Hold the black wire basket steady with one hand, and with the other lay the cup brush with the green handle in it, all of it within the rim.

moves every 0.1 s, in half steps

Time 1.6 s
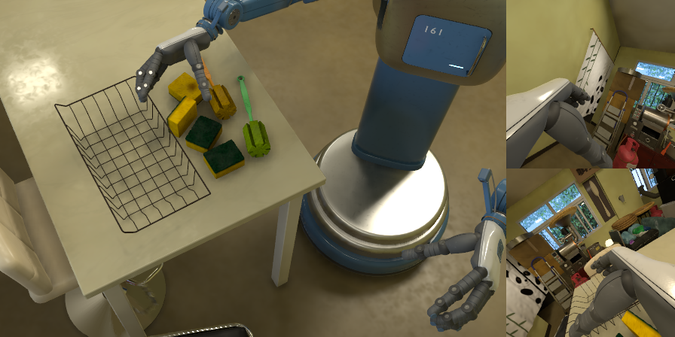C560 R454823489502531405400491495136t521485675i530648677m506649678r482650673l460647646e554852623 L592800356411536471488541590136t521515675i530352677m506351678r482350673l460353646e707865453

R504498502 L504498502
Li499500500m500502500
Li497500500m500527498r500515502l500503502
Li494500500m501563479r501559491l502531509
Li493500499m502577446r502584458l509576494
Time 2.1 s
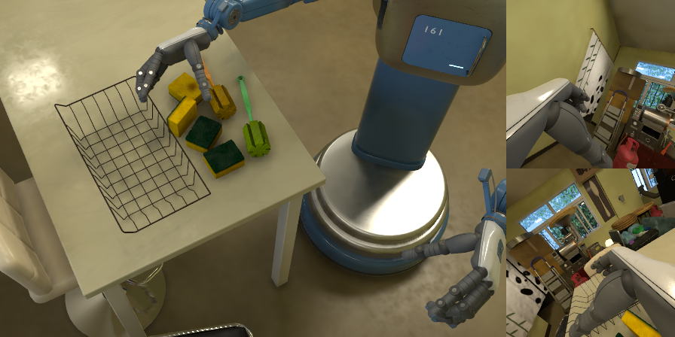C560 R454823489502531405400491495136t521485675i530648677m506649678r482650673l460647646e554852623 L592800356411537472488541590126t521516675i527352677m506384674r482374674l461362650e707865452

Lm503555439r503570425l510586454
Lm502522457r502531440l506554436
Lr501506471l501514452
R502496501 Lm500501491r501501495l500499478
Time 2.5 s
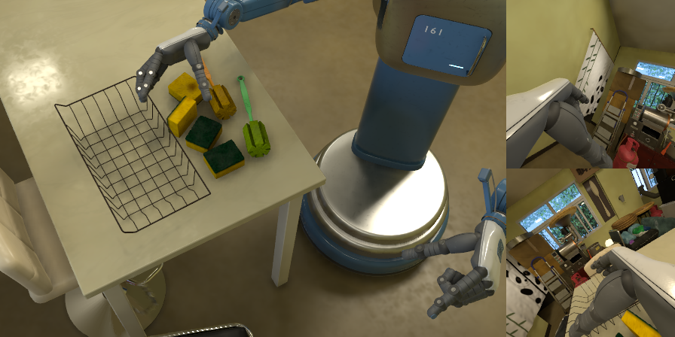C560 R454823489502531405400491495136t521485675i530648677m506649678r482650673l460647646e554852623 L592800356411537471488541590097t521516675i522357678m509438611r485443601l469446591e707865452

Lm500500494r501500497l501500495
Lr501500497l501500497
Lr500500497l501499498
R504498502e505492498 Lr500500497e502494505
Re507486499 Lr500500497l500499498e502490510
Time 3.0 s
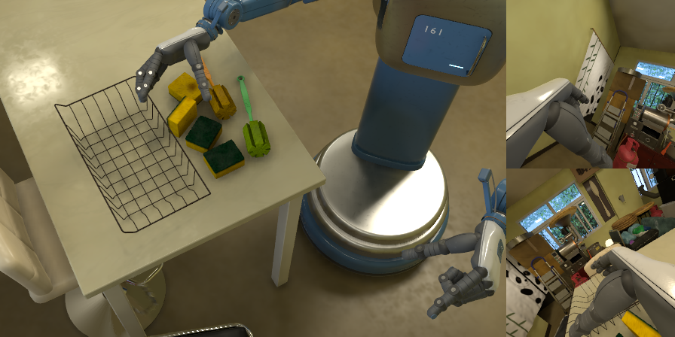C560 R454823489502531405400491495136t521485675i530648677m506649678r482650673l460647646e554852623 L592800356411537471488541590097t521516675i522357678m509438606r486444597l470445586e707865453

Re510480498 Le502486514
R503500504e510480498 L504502502r500499498e504486515
Re512476499 L502500501e506482516
Re513472500 Le507478519
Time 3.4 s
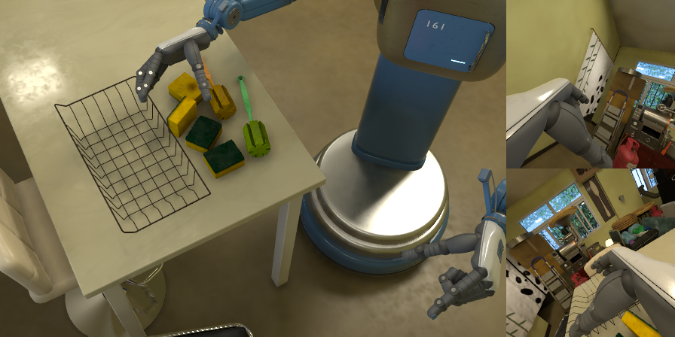C560 R454823490502531405401491495136t521485675i530648677m506649678r482650673l460647646e557847624 L592800356411537471488541590097t521516675i522357678m509438606r486443594l470444585e708862456

Re513468500 Le506476520
Re513464500 Le507474523
Re513462500 Le507472523
Re513458502 Le506468525
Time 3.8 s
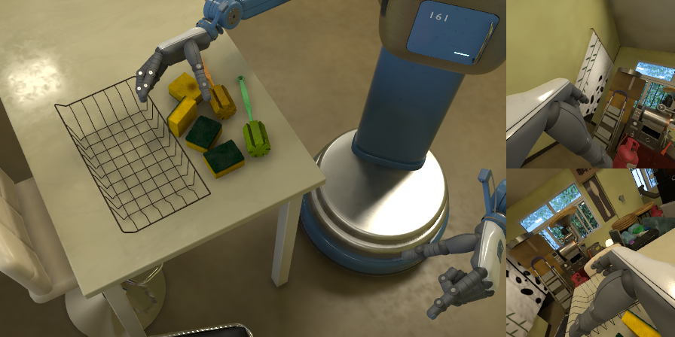C560 R454823489502531405401491495136t521485675i530648677m506649678r482650673l460647646e559839624 L592800356411536472488541590097t521516675i522357678m509438606r486443594l470444585e710856460

Re511456501 Le506466525
Re510454503 Le506466525
Re508454502 Le507464523
R504500502e507454503 Le505464522
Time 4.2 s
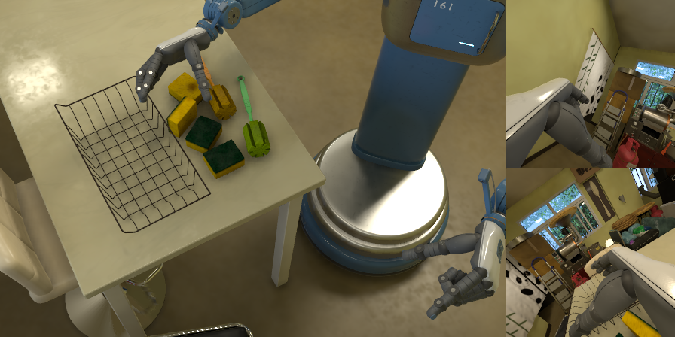C560 R454823489502531405401491495136t521485675i530648677m506649678r482650673l460647646e561830625 L592800356411537472488541590097t521516675i522357678m509438606r486443594l470444585e711849465

Re505454503 Le503464521
R504498502e504454502 Le503464521
Re501452503 Le503462521
Re498450504 Le504462520
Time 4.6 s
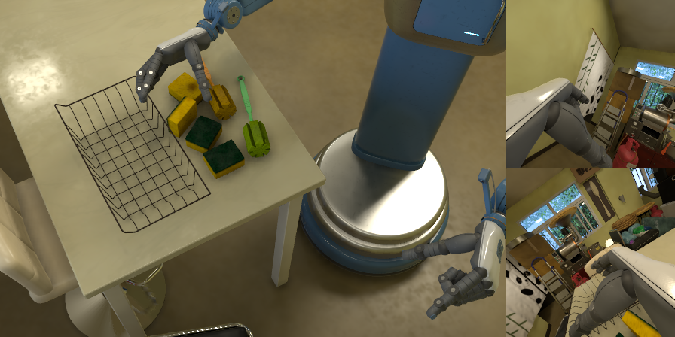C560 R454823489502531405401491495136t521485675i530648677m506649678r482650673l460647646e562819627 L592800356411537472488541590097t521516675i522357678m509438606r486443594l470444585e712842470

R503498504e497450505 Le502462519
Re496452505 Le501462516
Re493452505 L502498501e501462516
R504496502e491452505 L502498501e501462516
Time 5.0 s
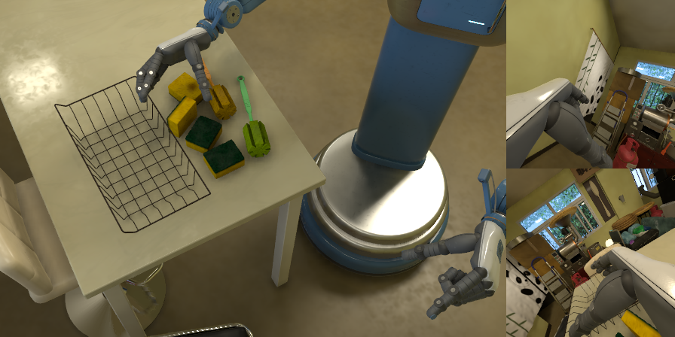C560 R454823489502531405401491495136t521485675i530648677m506649678r482650673l460647646e560808628 L592800356411536472488541590097t521516675i522357678m509438606r486443594l470444585e713834474

Re489456504 Le500466513
Re492464503 Le499472511
Re493472501 Le500478509
Re493478501 Le499482506
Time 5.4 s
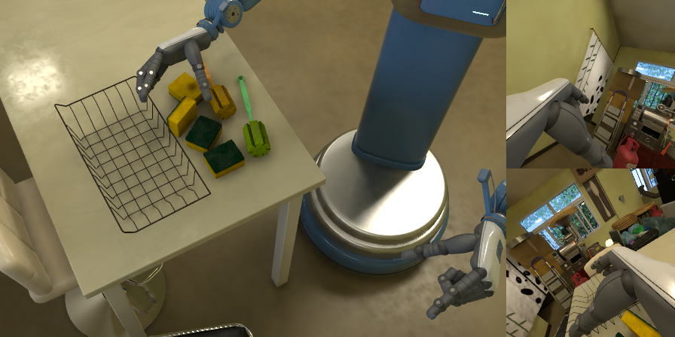C560 R454823489502531405401491495136t521485675i530648677m506649678r482650673l460647646e558799630 L592800356411537472488541590097t521516675i522357678m509438606r486443594l470444585e713828476

Re494482499 Le500484504
Re496488498 L504496502
Re499494497
hold
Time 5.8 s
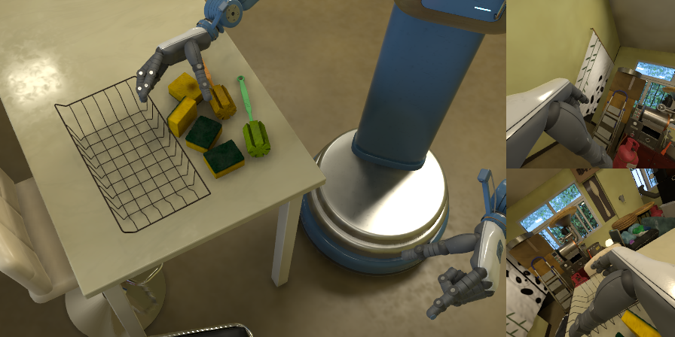C560 R454823489502531405401491495136t521485675i530648677m506649678r482650673l460647646e557796630 L592800356411537472488541590097t521516675i522357678m509438606r486443594l470444585e714825477

hold
hold
Re495498502
Re488490507
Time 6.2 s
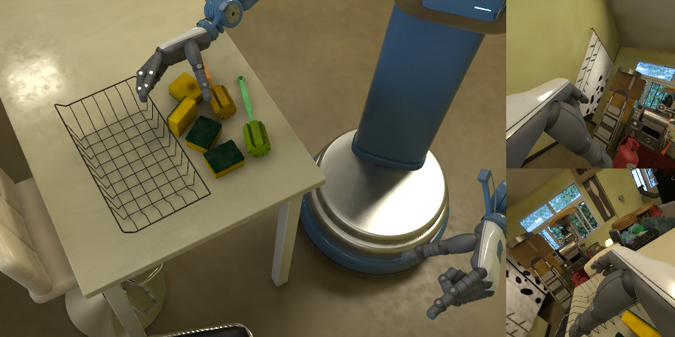C560 R454823489502531405401491495136t521485675i530648677m506649678r482650673l460647646e556796631 L592800356411537472488541590097t521516675i522357678m509438606r486443594l470444585e714825477

Re481486511
Re484486510
Re485488508
Re486490506
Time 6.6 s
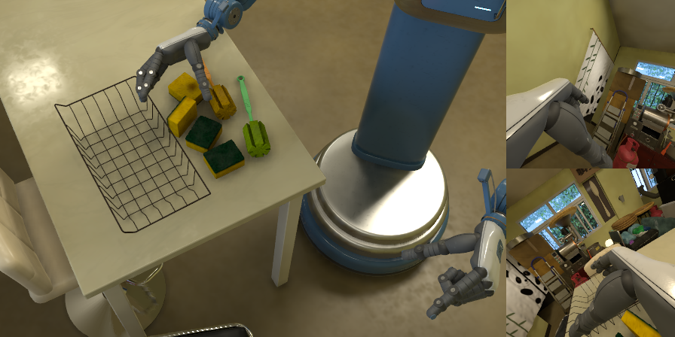C560 R454823489502531405401491495136t521485675i530648677m506649678r482650673l460647646e553793633 L592800356411537472488541590097t521516675i522357678m509438606r486443594l470444585e713825477

R504496502e488492507
Re488492506
hold
Re489494504
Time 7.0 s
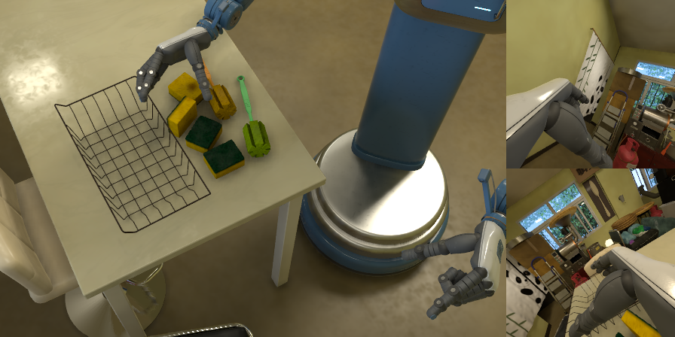C560 R454823489502531405400492495136t521485675i530648677m506649678r482650673l460647646e551791634 L592800356411537472488541590097t521516675i522357678m509438606r486443594l470444585e714825477

hold
Re489492504
hold
Re489494504
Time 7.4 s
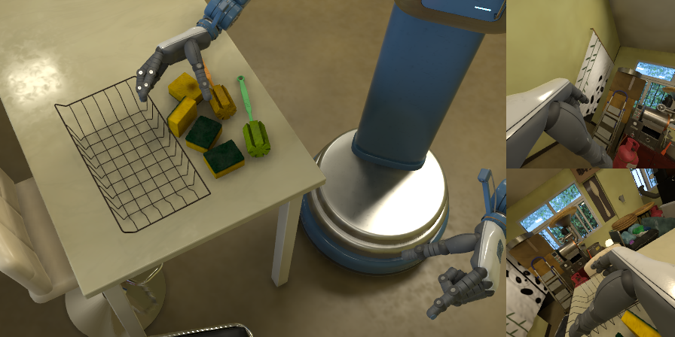C560 R454822490502531405400491495136t521484675i530648677m506649678r482650673l460647646e550789635 L592800356411537472488541590097t521516675i522357678m509438606r486443594l470444585e714825477

hold
Re489494504
hold
R504498502e490492502
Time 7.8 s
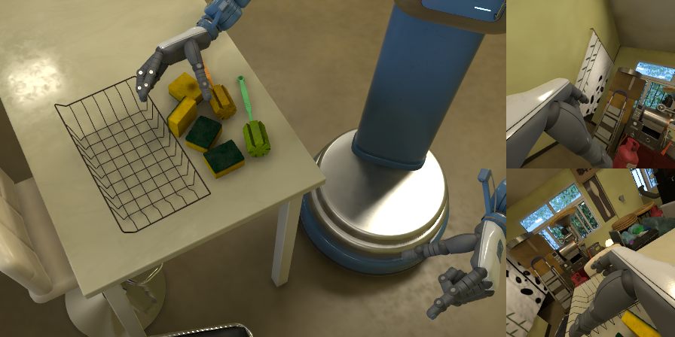C560 R454822489502531405400491495136t521484675i530648677m506649678r482650673l460647646e548788636 L592800356411537472488541590097t521516675i522357678m509438606r486443594l470444585e714825477

Re490494502
hold
Re489494504
R505496503502500501500t500503501i500497501m500497500r500497500l500498501
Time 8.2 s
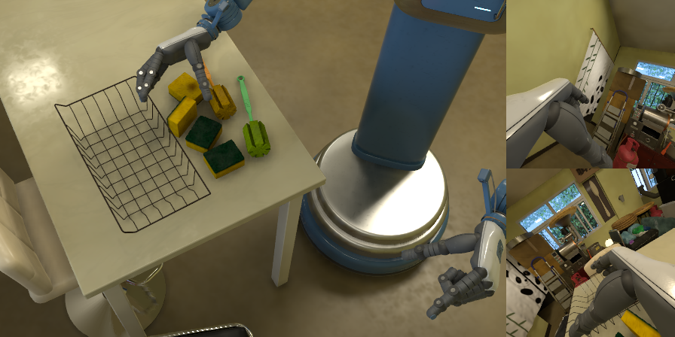C560 R454823490502531405401491495136t521485675i530648677m506649678r482650673l460647646e547787636 L592800356411537472488541590097t521516675i522357678m509438606r486443594l470444585e714825477

R510498503504500502500t500506501i500494501m500493500r500493500l500495503
R517498506505502503500t500509501i500491501m500490500r500491500l500493504
R525500508508502506500t500510500i500490500m500490500r500490500l500494503
R533504509512502508500t500510500i500490500m500490500r500490500l501493503
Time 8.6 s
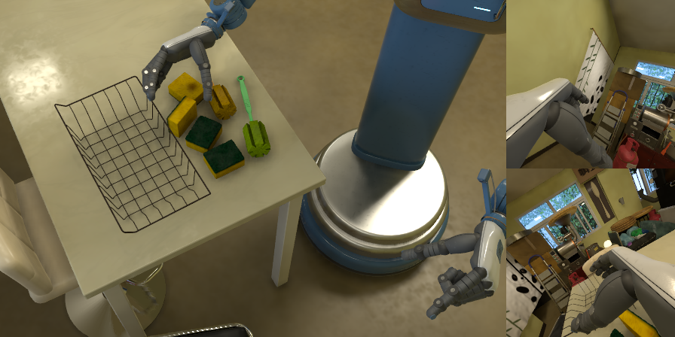C560 R457823491500536407401489496120t522496677i530636678m506638678r482638673l461638651e548785638 L592800356411537472488541590097t521516675i522357678m509438606r486443594l470444585e714825477

R540508513516502508500t500510500i500490500m500490500r500489500l500494503
R549508514520504510500t500510500i500490500m500489500r500489500l500494502e514474522
R555510515523504511500t500511500i500490500m500489500r500489500l500494502e516472521
R559512515523504511500t500511500i500490500m500489500r500490500l500491502e520476518
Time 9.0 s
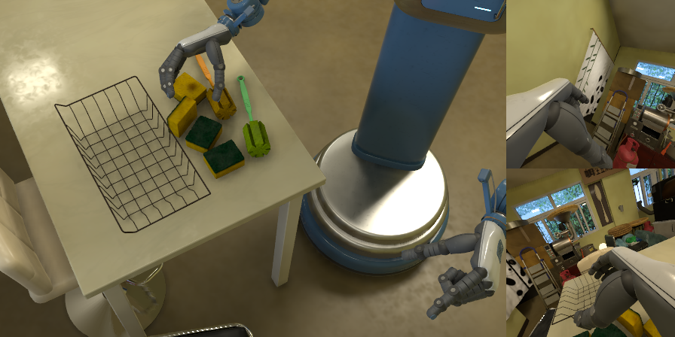C560 R466827494494549413402482497093t522509677i530623678m506624678r482624673l461628654e553781642 L592800356411537472488541590097t521516675i522357678m509438606r486443594l470444585e714825477

R561516516523504511500t500511500i500490500m500489500r500490500l500490501e523480518
R561518516525504512500t500511500i500489500m500489500r500489500l500490500e522482515
R561516516525504512500t500510500i500489500m500489500r500489500l500491500e523486511
R562516514525502512500t500510500i500489500m500489500r500489500l500490500e525490508
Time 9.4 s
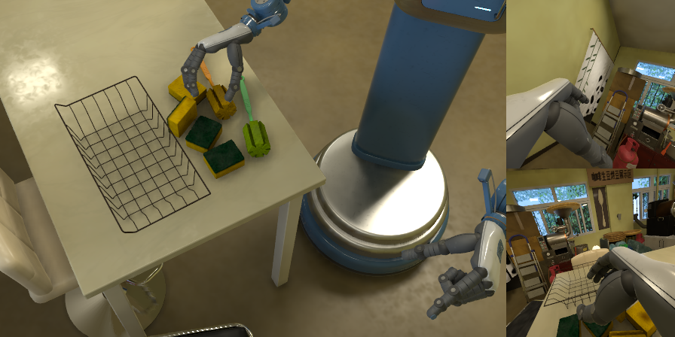C560 R478831498485563424403474498066t522522677i530609678m506609678r482610673l461615655e559778645 L592800356411537472488541590097t521516675i522357678m509438606r486443594l470444585e713825477

R560520513525502512500t500509500i500495500m500495500r500495500l500495500e527496504
R558520512525502512500t500502500i500495500m500496500r500495500l500495500e528500502
R559522515525504512500t500502500m500498500l500496500e531502499
R560522513525504512500r500498500e521504499
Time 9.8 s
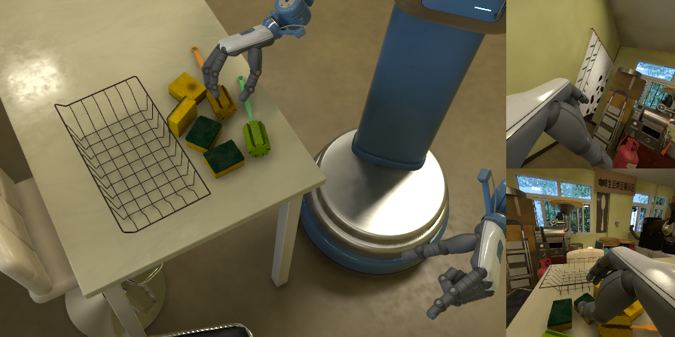C560 R489836501476574437406466496055t522528677i530603678m506604678r482604673l461608655e567778645 L592800356411537472488541590097t521516675i522357678m509438606r486443594l470444585e713825477

R558524512525504512500t500510499i500494499m500497500e517504497
R557528512526502510500t500501500i500500499m500499500e507508495
R555530511526502510500t500499500i500501500e491508496
R552532512526504510500t500497500m500501500e486512493
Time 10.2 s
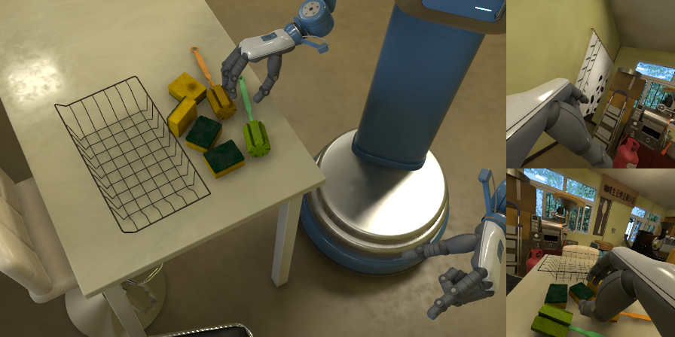C560 R500842505467581452409458492051t521530676i530602678m506602678r482604673l461607655e570780644 L592800356411537472488541590097t521516675i522357678m509438606r486443594l470444585e713825477

R548534510523504511500t500499500e481516489
R545534508522502510500e485522484 L501498503
R539534506521502508500e488524483
R531530506519502507500e484522483
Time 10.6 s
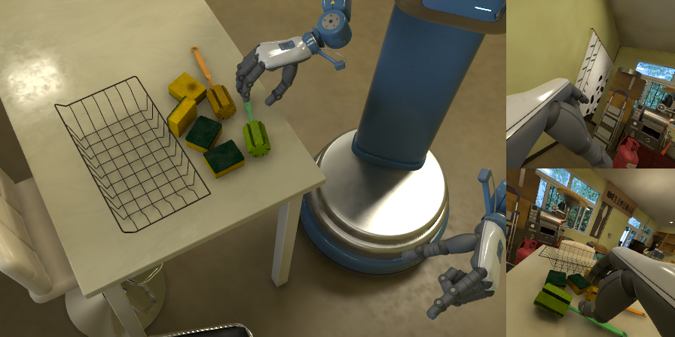C560 R508849507459585466413453488052t521530676i530603678m506603678r482604673l461607655e569784641 L592800356411536472488541590097t521516675i522357678m509438606r486443594l470444585e713825477

R524524505515502505500e477518487
R515520505512500503500e480516490
R510514503e490510493
R505508503504500500500e496506494
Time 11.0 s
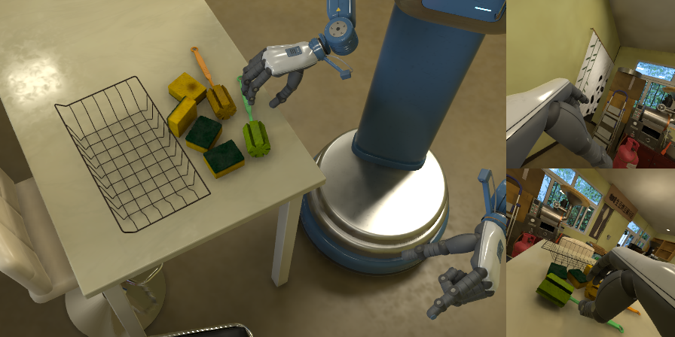C560 R511853508456586472414451486052t521530676i530603678m506603678r482604673l461607655e567787639 L592800356411537472488541590097t521516675i522357678m509438606r486443594l470444585e713825477

R504500502e499502497
hold
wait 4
R501498503
hold
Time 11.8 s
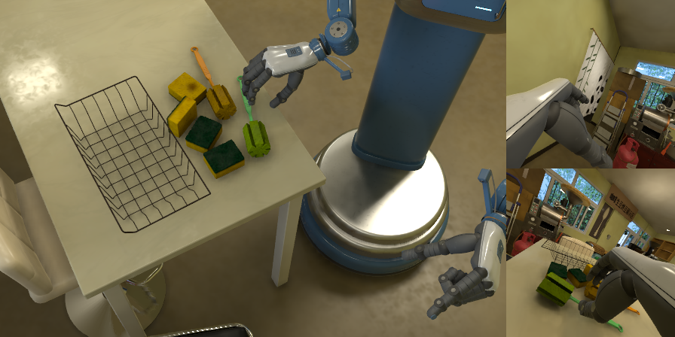C560 R511853508457586473414452485052t521530676i530603678m506603678r482604673l461607655e567787639 L592800356411537472488541590097t521516675i522357678m509438606r486443594l470444585e713825477

hold
R497508505t500501500i500498500m500499500r500499500l500499500
R495522506498502499500t500504500i500495500m500495500r500495500l500495500
R487544509498504499500t500504500i500495500
R480560508500506500500t500504500i500495500m500495500r500495500l500495500e499522484
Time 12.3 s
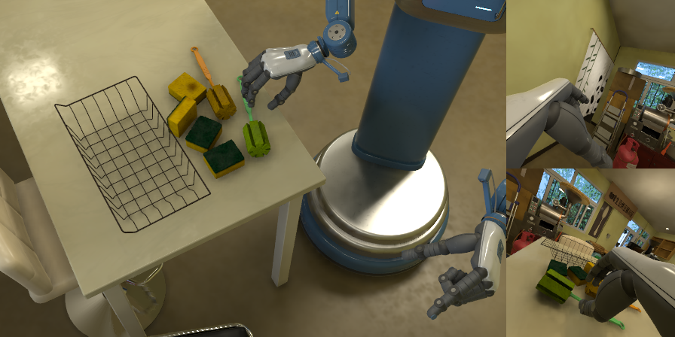C560 R509858509457586473413452487045t522533676i530598678m506599678r482600673l461603655e567788638 L592800356411537472488541590097t521516675i522357678m509438606r486443594l470444585e713825477

R477564507t500503500i500495500m500495500r500495500l500495500e492526480
R479556501500504500500t500503500i500495500m500495500r500495500l500495500e492526480
R485540499t500503500i500495500m500495500r500495500l500495500
R490524497t500504500i500495500m500495500r500495500l500495500
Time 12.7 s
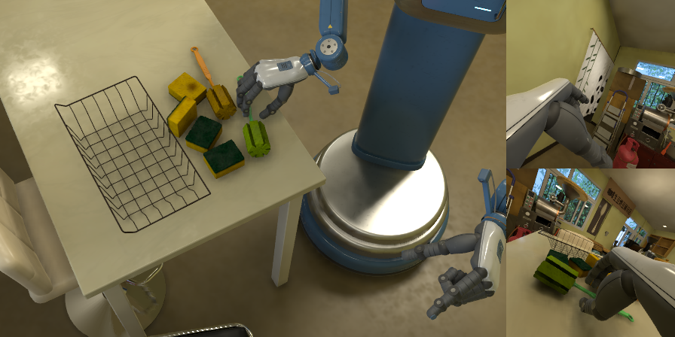C560 R505869509456586474413452489035t522536676i530592678m506593678r482594673l461597655e566793634 L592800356411537472488541590097t521516675i522357678m509438606r486443594l470444585e713825477

R496512500t500504500i500495500m500495500r500495500l500495500
R497506501t500504500i500495500m500495500r500495500l500495500
Rt499504500i500495500m500495500r500495500l500495500
Rt499504500i500494500m500495500r500495500l500495500
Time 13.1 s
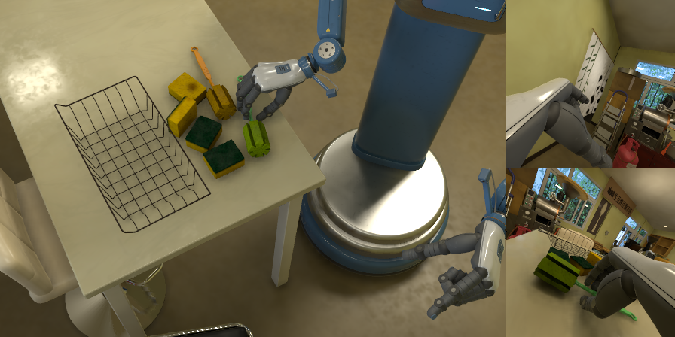C560 R504871509456586474413452489024t522542676i530586678m506587678r482587673l461590655e565793633 L592800356411536472488541590097t521516675i522357678m509438606r486443594l470444585e713825477

Rt499504500i500494500m499500500r500495500l500495500
Rt500504500i500494500m500502500r500499500l500495500
Rt500504500i500494500m500502500r500501500l500495500
Rt500504500i500494500l500495500
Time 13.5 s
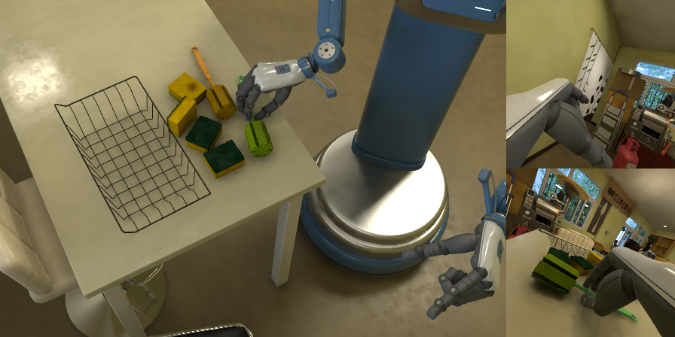C560 R504872509456586474413452489015t521547676i530579679m506587678r482585673l460584655e565794633 L592800356411537472488541590097t521516675i522357678m509438606r486443594l470444585e713825477

Rt500504501i500494500l501495500
Rt500504500l501495500
Rt500503499i500497499m500499500r500499500l500497500
Rt501507497i500495497m500498499l500499500
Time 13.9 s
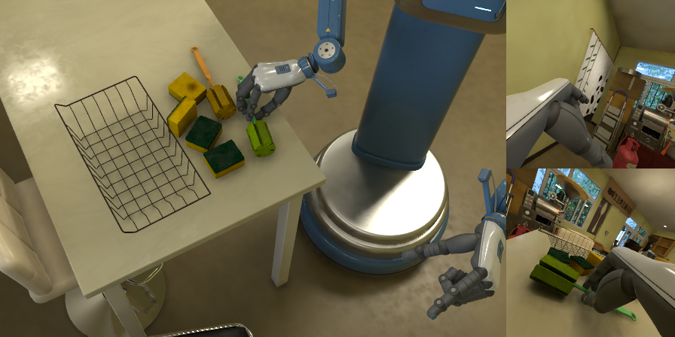C560 R504872509456586474413452489011t521549677i530576679m506587678r482585673l461578655e565794633 L592800356411537472488541590097t521516675i522357678m509438606r486443594l470444585e713825477

Rt501511497i499493497m500497499r500498499
Rt501510497
R502496501t501510497i499492497m500497499l500499500
R502490501t501510497i500491497
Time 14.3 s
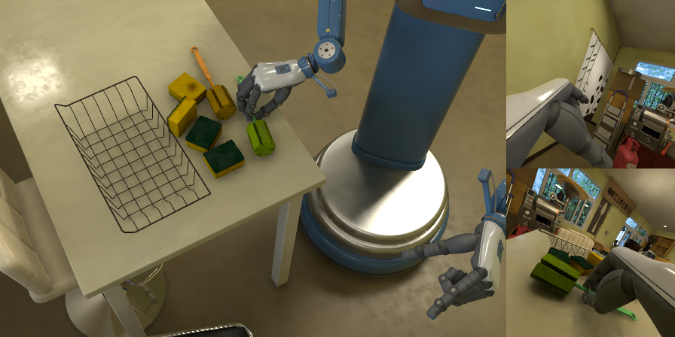C560 R504871509456586474413452489008t521551676i529576679m506583677r482585672l461578655e565794633 L592800356411537472488541590097t521516675i522357678m509438606r486443594l470444585e713825477

R501476503
R501460503
R501436503e495482515
R501416503e491476518
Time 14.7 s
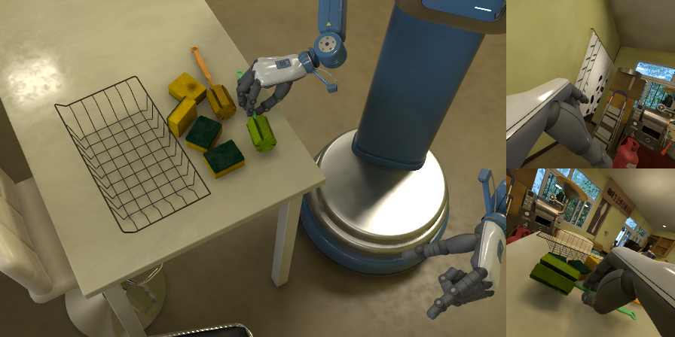C560 R504864509456586474413452489007t521550676i530575679m506582676r482585672l461577655e566791635 L592800356411536472488541590097t521516675i522357678m509438606r486443594l470444585e713825477

R500412500e491478518
R499422502e496482513
R502446501e497490510
R502468501
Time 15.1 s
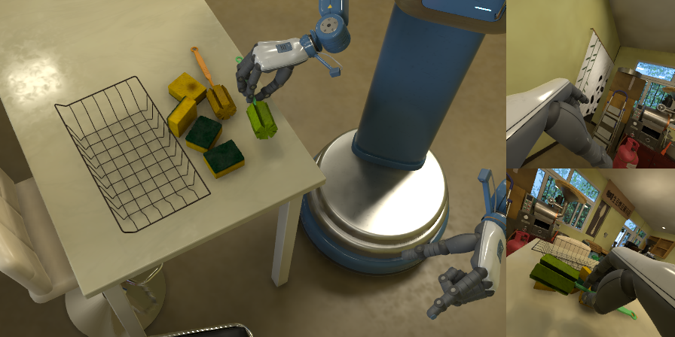C560 R504848509456586474413452489007t521550676i530575679m506582676r482585672l461577655e564787639 L592800356411536472488541590097t521516675i522357678m509438606r486443594l470444585e713825477

hold
R499496502
hold
hold
